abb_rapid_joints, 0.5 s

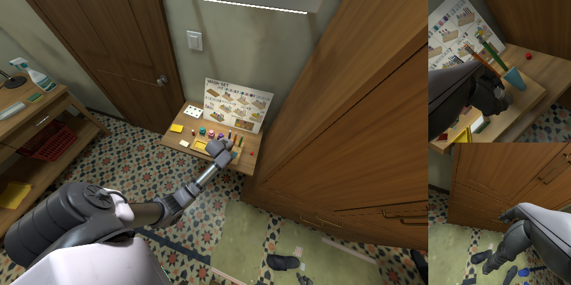R joints -41 21 129 5 -50 17, 270 -330 83, 0 0 -100, 100 0 0, 96, tips 15 -12 123, 26 105 124, 5 106 125, -16 106 122, -40 102 103. L joints 8 -3 91 -9 -61 12, 535 267 76, 2 -2 -100, -98 -18 -1, 24, tips 15 -26 124, 22 -65 125, 5 -65 125, -12 -43 56, -28 -40 51. Torso joints 539. Base. Head 45 60. Camera 207 47 856, 35 36 -87, 71 -70 0
T_ROB_R: MoveAbsJ [-41.2,20.9,128.7,5.5,-49.8,17.0], vmax, fine, tool0;
T_ROB_R: g_MoveTo 96.0;
T_ROB_R: Set_thumb [15.0,-12.1,123.1];
T_ROB_R: Set_index [25.9,105.5,124.4];
T_ROB_R: Set_middle [5.0,106.4,125.3];
T_ROB_R: Set_ring [-16.1,106.2,121.7];
T_ROB_R: Set_little [-39.7,102.0,103.2];
T_ROB_L: MoveAbsJ [7.9,-3.1,90.8,-9.4,-61.4,12.0], vmax, fine, tool0;
T_ROB_L: g_MoveTo 24.1;
T_ROB_L: Set_thumb [14.8,-26.0,124.1];
T_ROB_L: Set_index [22.1,-65.2,125.4];
T_ROB_L: Set_middle [5.0,-65.1,125.3];
T_ROB_L: Set_ring [-11.8,-42.9,55.7];
T_ROB_L: Set_little [-27.8,-40.2,50.9];
Set_torso [539.0];
Set_base [0.0,0.0,0.0];
Set_head [45.3,59.9];

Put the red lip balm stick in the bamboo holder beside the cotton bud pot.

T_ROB_R: Set_thumb [15.0,-12.0,123.1];
T_ROB_R: Set_index [25.9,105.4,124.4];
T_ROB_R: Set_ring [-16.1,106.2,121.8];
T_ROB_L: MoveAbsJ [8.0,-3.0,92.9,-9.2,-63.6,11.6], vmax, fine, tool0;
T_ROB_L: g_MoveTo 33.3;
T_ROB_L: Set_thumb [14.8,-23.0,124.2];
T_ROB_L: Set_index [23.0,-71.5,125.3];
T_ROB_L: Set_middle [5.0,-71.4,125.3];
T_ROB_L: Set_ring [-11.6,-40.7,65.2];
T_ROB_L: Set_little [-27.5,-38.4,57.9];
